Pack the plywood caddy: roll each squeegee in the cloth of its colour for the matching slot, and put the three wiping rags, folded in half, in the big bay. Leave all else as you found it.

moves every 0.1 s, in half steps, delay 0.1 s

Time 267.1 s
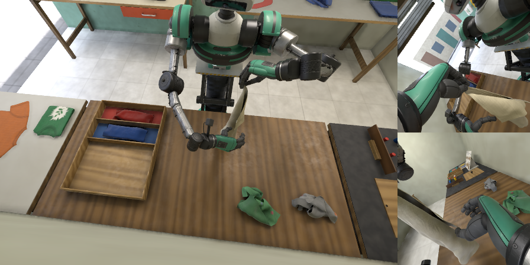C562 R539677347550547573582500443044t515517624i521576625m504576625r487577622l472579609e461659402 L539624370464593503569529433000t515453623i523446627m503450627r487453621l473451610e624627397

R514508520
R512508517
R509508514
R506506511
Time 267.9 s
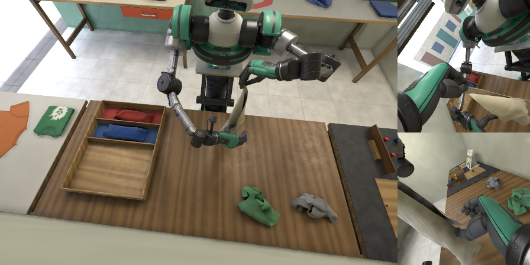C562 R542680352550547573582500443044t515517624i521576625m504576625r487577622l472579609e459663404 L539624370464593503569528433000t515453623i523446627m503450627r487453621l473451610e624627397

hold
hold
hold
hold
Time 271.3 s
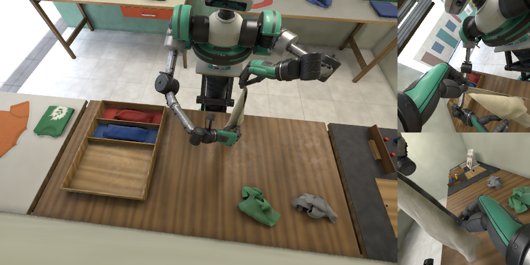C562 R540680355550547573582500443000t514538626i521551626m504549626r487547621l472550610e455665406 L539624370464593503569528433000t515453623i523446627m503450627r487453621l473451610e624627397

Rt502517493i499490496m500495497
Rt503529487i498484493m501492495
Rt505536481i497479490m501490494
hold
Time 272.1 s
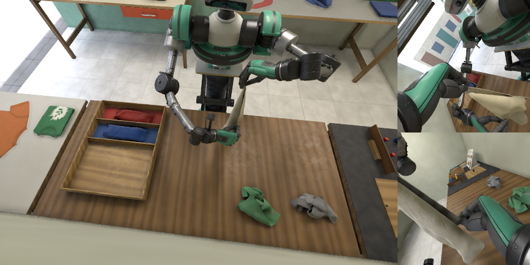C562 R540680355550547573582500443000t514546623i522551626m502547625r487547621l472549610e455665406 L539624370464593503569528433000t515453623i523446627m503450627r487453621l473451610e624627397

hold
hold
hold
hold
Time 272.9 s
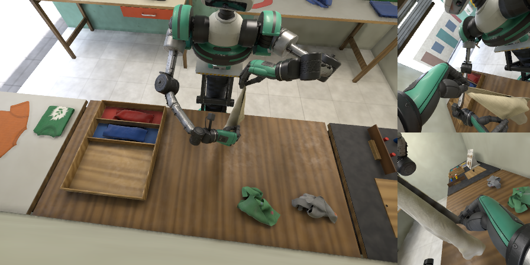C562 R540680355550547573582500443000t514546623i522551626m502546625r487547621l472549610e455665406 L539624370464593503569528433000t515453623i523446627m503450627r487453621l473451610e624627397

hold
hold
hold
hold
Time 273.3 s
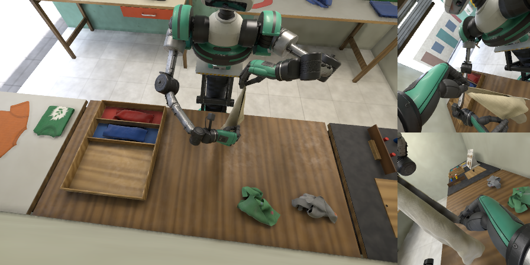C562 R540680355550547573582500443000t514546623i522551626m502547625r487547621l472549610e455665406 L539624370464593503569528433000t515453623i523446627m503450627r487453621l473451610e624627397

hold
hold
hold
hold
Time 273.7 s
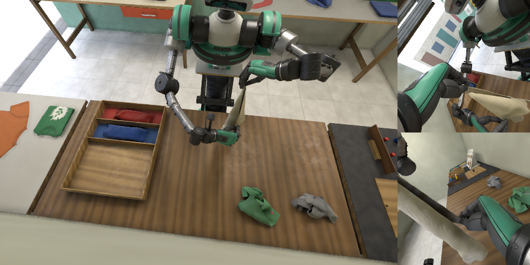C562 R540680355550547573582500443000t513546623i522551626m502546625r487547621l472549610e455665406 L539624370464593503569528433000t515453623i523446627m503450627r487453621l473451610e624627397

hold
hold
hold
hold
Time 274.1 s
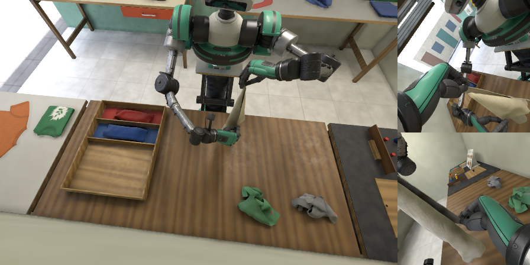C562 R540680355550547573582500443000t514546623i522551626m502546625r487547621l472549610e456665406 L539624370464593503569528433000t515453623i523446627m503450627r487453621l473451610e624627397

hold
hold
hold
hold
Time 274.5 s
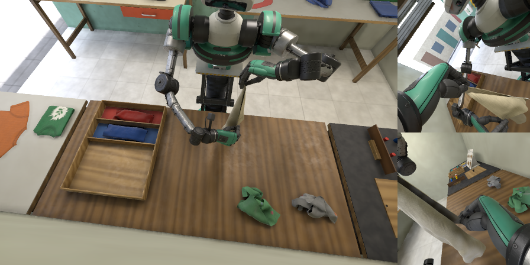C562 R540680355550547573582500443000t514546623i522551626m502546625r487547621l472549610e456665406 L539624370464593503569528433000t515453623i523446627m503450627r487453621l473451610e624627397

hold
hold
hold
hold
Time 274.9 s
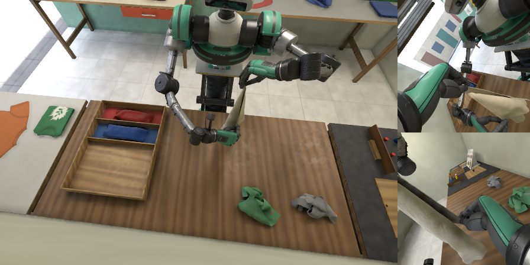C562 R540680355550547573582500443000t514546623i522551626m502546625r487547621l472549610e455665406 L539624370464593503569528433000t515453623i523446627m503450627r487453621l473451610e624627397

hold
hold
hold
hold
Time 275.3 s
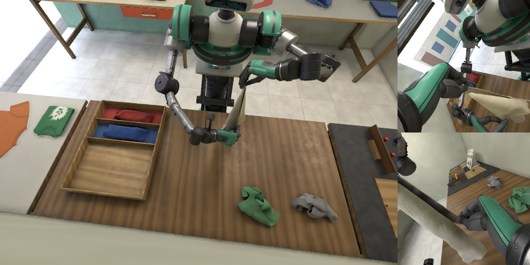C562 R540680355550547573582500443000t514546623i522551626m502546625r487547621l472549610e455665406 L539624370464593503569528433000t515453623i523446627m503450627r487453621l473451610e624627397

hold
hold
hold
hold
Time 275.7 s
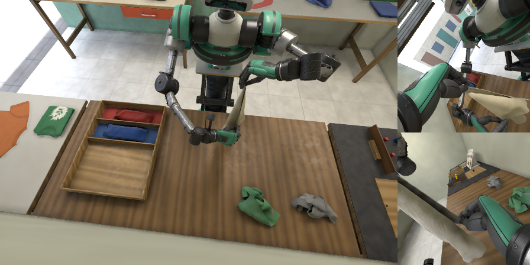C562 R540680355550547573582500443000t514546623i522551626m502546625r487547621l472549610e455665406 L539624370464593503569528433000t515453623i523446627m503450627r487453621l473451610e624627397

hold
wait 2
R497498497499502501500
R491498494499506501500 L501500499
R484498490496508501500 L501500496
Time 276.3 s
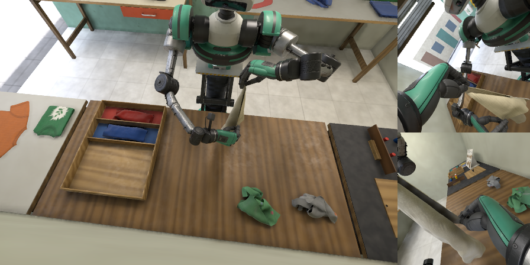C562 R540680354551548572581500442000t514546623i522551626m502546625r487547621l472549610e455665406 L539624369464593503569529433000t515453623i523446627m503450627r487453621l473451610e624627397

R480496489494512503500 L500500494
R476494485493514504500 L498500493
R470494482492516506500 L500500492
R470494482490518504500 L501500490
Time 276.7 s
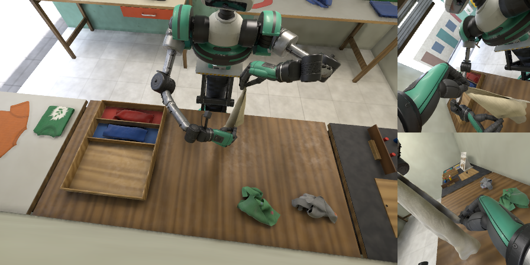C562 R535679351556553564576499435000t514546623i522551626m502546625r487547621l472549610e449665408 L539625368464593503569529434000t515453623i523446627m503450627r487453621l473451610e623627397

R469492483490518504500 L501500490
R469492486490518504500e458494515 L501500493
R470490488492518506500 L501500493
R469490492492518506500 L501500493
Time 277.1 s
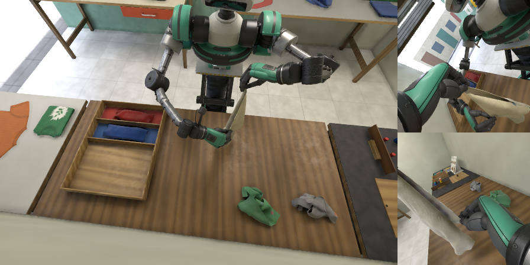C562 R529678347561559553567497426000t514546623i522551626m502547625r487547621l472549610e441664411 L540625366464593503569528433000t515453623i523446627m503450627r487453621l473451610e622627396

R469488495490518504500 L500500492
R467488496489518506500 L500500492
R467488496490516507500 L500500492
R466486498492516509500 L501500493
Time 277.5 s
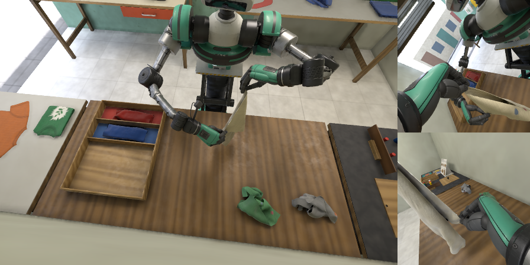C562 R522676345565565540557494418000t514546623i522551626m502546624r487547621l472549610e432663416 L540625364464593503569529433000t515453623i523446627m503450627r487453621l473451610e621627395

R466486498492516509500 L501500493
R466484498490516507500 L501500493
R466484500490516507500 L501500493
R466482500490518507500 L501500493
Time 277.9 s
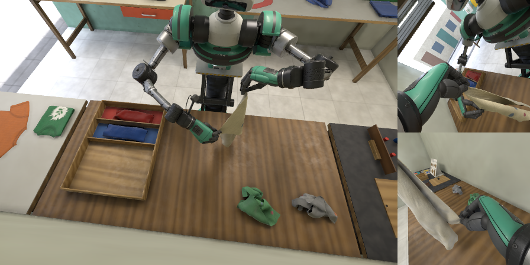C562 R515673345565571528548491412000t514546623i522551626m502546624r487547621l472549610e425661420 L540625363464593503569528433000t515453623i523446627m503450627r487453621l473451610e620627395

R466480500490518507500 L501500493
R467480502490516507500 L501500493
R467480502490516507500 L500500492
R469480503490516507500 L500500492
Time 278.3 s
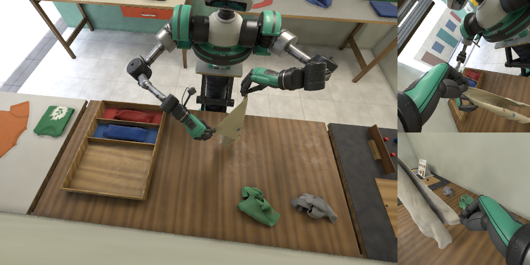C562 R508670344564576515537487408000t514547623i522551626m502546624r487547621l472549610e419657425 L540626361464593503569528433000t515453623i523446627m503450627r487453621l473451610e620627394

R469478503490516507500 L501500493
R472478506492516509500e473476522 L501500493
R475478506492516509500e475474520 L501500493
R476478507490514510500 L500500492
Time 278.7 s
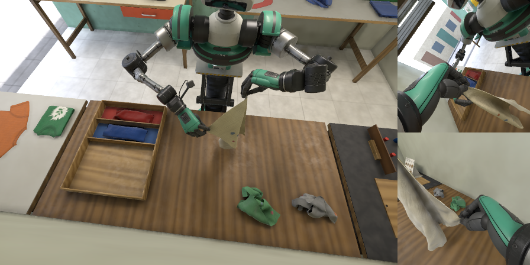C562 R502665345560580503527483405000t514547623i522551626m502546625r487547621l472549610e413653430 L540626359464593503569528433000t515453623i523446627m503450627r487453621l473451610e619627394

R475478509490514510500 L501500490
R476474510489514511500 L501500490
R475474512489514511500 L501502490
R476474513489514511500 L500502492e496494499
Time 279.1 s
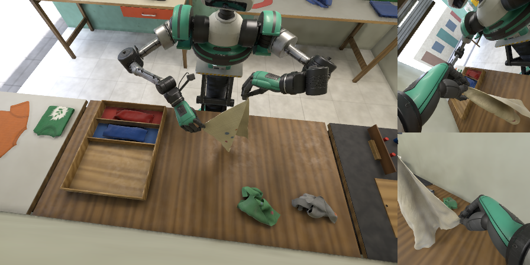C562 R497661346553584490519477404000t514547623i522551626m502547625r487547621l472549610e409649434 L541626357464593503569529433000t515453623i523446627m503450627r487453621l473451610e617627393

R478474514490514510500 L500500492e496494499
R480470514490514510500 L501500490e496494499
R482474513490514513500 L503504489
R483468512490514513500 L503500489
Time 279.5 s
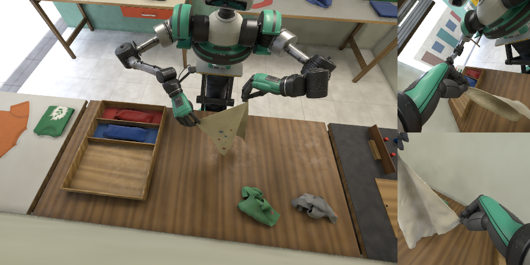C562 R492655349545587479511471405000t514547623i522551626m502547625r487547621l472549610e407646437 L541626355464593503569528433000t515453623i523446627m503450627r487453621l473451610e616626393

R483468512489514511500 L501500490
R485466510489512511500 L501500490
R489466509489512511500 L501500490
R490464507490512513500 L500500489
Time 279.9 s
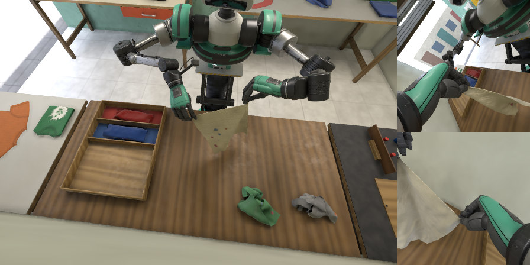C562 R488649350535588468505465407000t514547623i522551626m502547625r487547621l472549610e406643438 L541627353464593503569528433000t515453623i523446627m503450627r487453621l473451610e615626392

R492462506490512513500 L501500487
R493458504490512513500 L501502487
R494456506490512513500 L501502487
R494452506489512514500 L501502487
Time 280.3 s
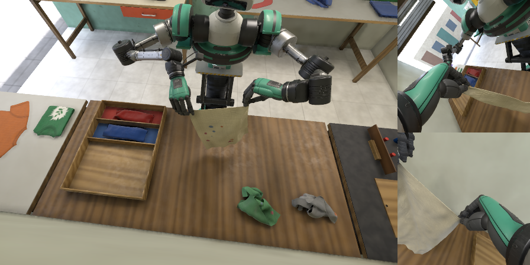C562 R486640351524588460500458409000t513547623i522551626m502547625r487547621l472549610e407641435 L541627350464593503569528433000t515453623i523446627m503450627r487453621l473451610e613625391

R496452504489512514500 L501500487
R497456503490510513500 L501500487
R499462501493508510500 L501500490
R499472501494506506500 L501500493
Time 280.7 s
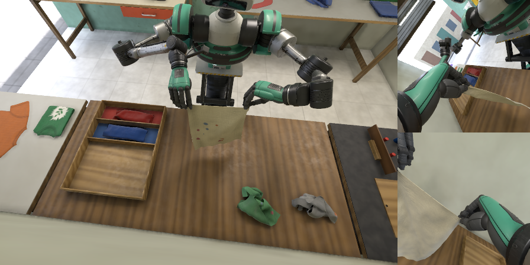C562 R485631351513587452498452412000t513547623i522551626m502547625r487547621l472549610e409638431 L541627347464593503569528434000t515453623i523446627m503450627r487453621l473451610e611625390

R499480501496504504500 L500500494
R501488501497502503500 L500500497
R500494500
hold
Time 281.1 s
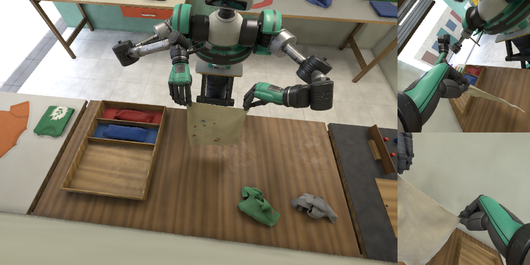C562 R485628351511586450497450413000t513547623i522551626m502547625r487547621l472549610e410637429 L541627347464593503569528433000t515453623i523446627m503450627r487453621l473451610e611625390

hold
hold
hold
hold
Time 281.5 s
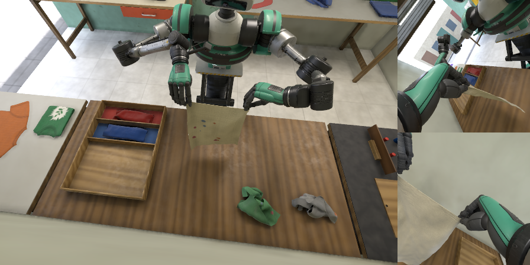C562 R485628351511586450497450413000t513547623i522551626m502547625r487547621l472549610e410637429 L541627347464593503569528433000t515453623i523446627m503450627r487453621l473451610e611625390

hold
hold
hold
hold
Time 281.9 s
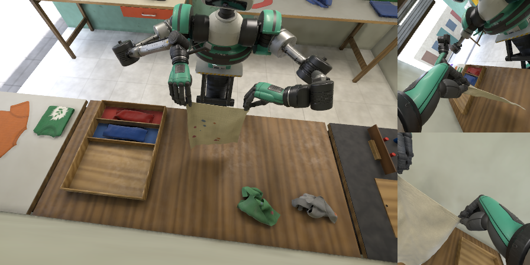C562 R485628351511586450497450413000t513547623i522551626m502547625r487547621l472549610e410637429 L541627347464593503569528433000t515453623i523446627m503450627r487453621l473451610e611625390

hold
hold
hold
hold
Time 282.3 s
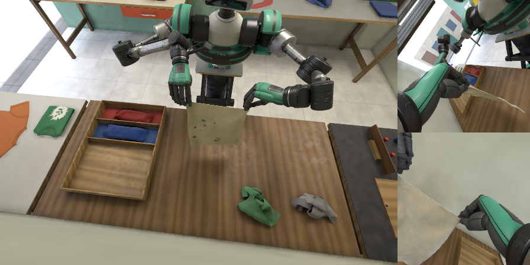C562 R485628351511586450497450413000t513547623i522551626m502547625r487547621l472549610e410637429 L541627347464593503569528433000t515453623i523446627m503450627r487453621l473451610e611625390

hold
hold
hold
hold
hold
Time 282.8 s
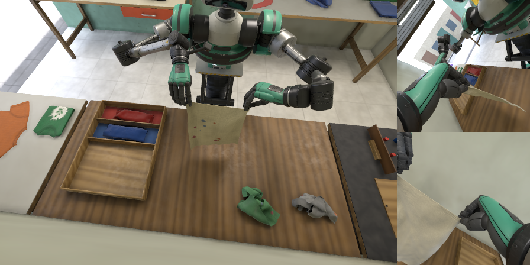C562 R485628351511586450497450413000t513547623i522551626m502547625r487547621l472549610e410637429 L541627347464593503569528433000t515453623i523446627m503450627r487453621l473451610e611625390

hold
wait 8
B500498500
B500495500
B500489500
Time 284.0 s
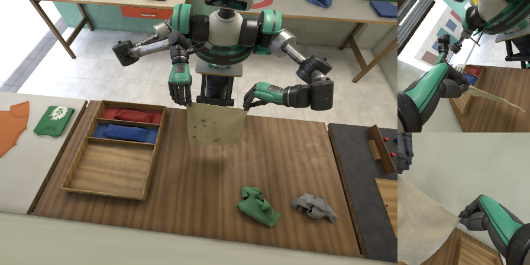C562 R485628351510586450497450413000t513547623i522551626m502547625r487547621l472549610e409637429 L541628347464593503569528433000t515453623i523446627m503450627r487453621l473451610e610625390

B500482500
B500474500
B500468500
B500463500
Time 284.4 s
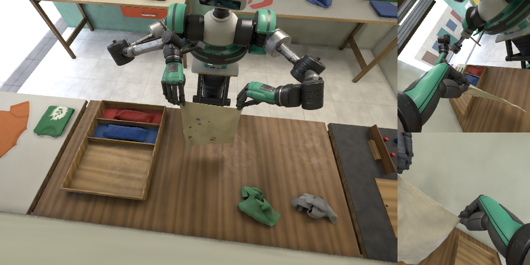C562 R475628352510586450497450413000t513547623i522551626m502547625r487547621l472549610e400637430 L532628348464593503569529433000t515453623i523446627m503450627r487453621l473451610e600625391

B500458500
B500453500
B500448500
R496500501 B500444500
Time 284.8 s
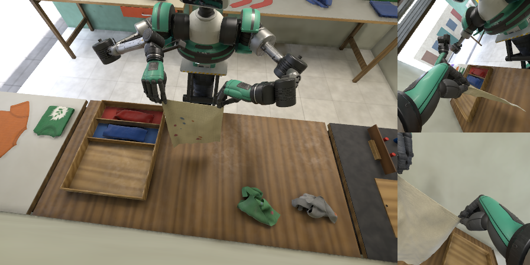C562 R456628354510586450497450413000t513547623i522551626m502547625r487547621l472549610e381637432 L513628350464593503569528433000t515453623i523446627m503450627r487453621l473451610e582625393

B500441500
B500439500
B500436500
B500435500
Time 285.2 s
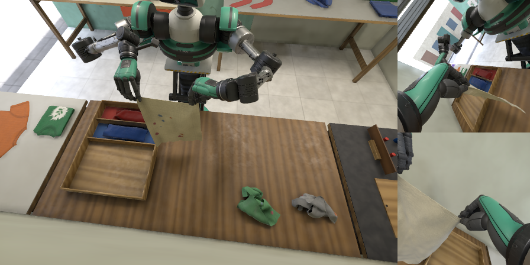C562 R431629357510586450497450413000t513547623i522551626m502547625r487547621l472549610e356637435 L488627353464593503569528433000t515453623i523446627m503450627r487453621l473451610e557625396

B500434500
B500435500
B500435500
B500437500
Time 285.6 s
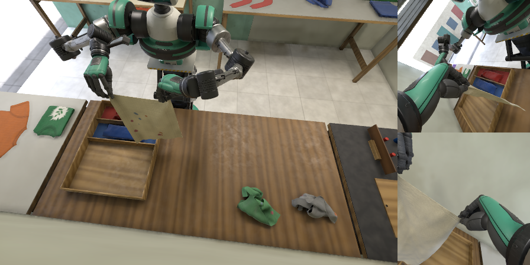C562 R404629360511586450497450413000t513547623i522551626m502547625r487547621l472549610e329637438 L460627356464593503569528433000t515453623i523446627m503450627r487453621l473451610e530625399

B500439500
B500442500
B500445500
B500449500
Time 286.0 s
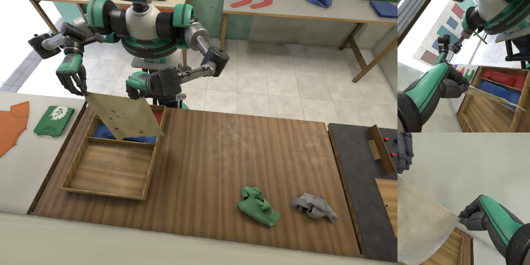C562 R380629363511586450497450413000t513547623i522551626m502547625r487547621l472549610e305637441 L436627359465593503569528433000t515453623i523446627m503450627r487453621l473451610e506625402

B500454500
B500459500
B500465500
B500471500
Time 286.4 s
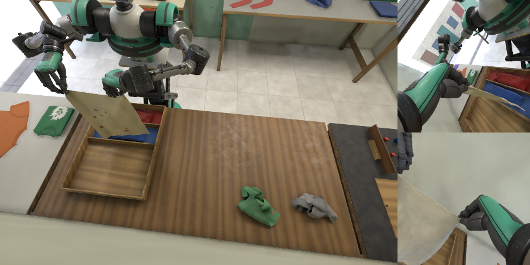C562 R362629365511586450497450413000t513547623i522551626m502547625r487547621l472549610e288637443 L419627361465593503569528433000t515453623i523446627m503450627r487453621l473451610e489625404

B500477500
B500483500
B500490500
hold
